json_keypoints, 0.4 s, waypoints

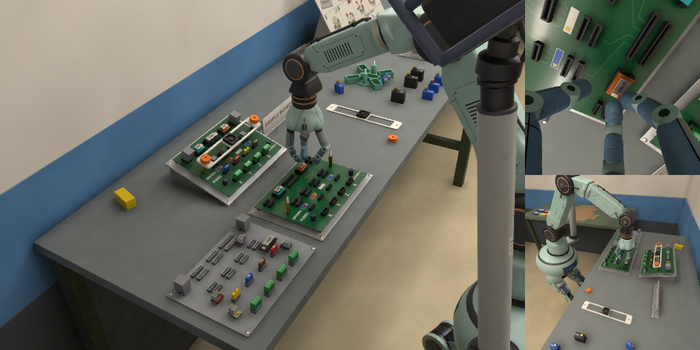R 488 89 54, 0 0 -100, 96 29 0, 19, tips 0 -32 146, 6 14 150, -4 4 146. Base. Camera -336 869 820, 64 -50 -59, -64 -76 -6
{"arm": {"points": [487.7, 88.9, 174.3, 469.6, 83.5, 54.2, 506.8, 94.6, 54.4], "thumb": [0.0, -31.6, 146.2], "index": [6.3, 13.8, 149.7], "middle": [-3.8, 4.0, 145.6]}, "base": [0.0, 0.0, 0.000]}

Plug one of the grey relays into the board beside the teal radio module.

{"arm": {"points": [487.7, 89.1, 185.8, 472.2, 84.3, 65.8, 504.4, 94.0, 65.9], "thumb": [0.0, -31.7, 146.2], "index": [5.5, 3.7, 145.2], "middle": [-5.0, 3.2, 145.1]}, "base": [-0.1, 0.0, 0.000]}
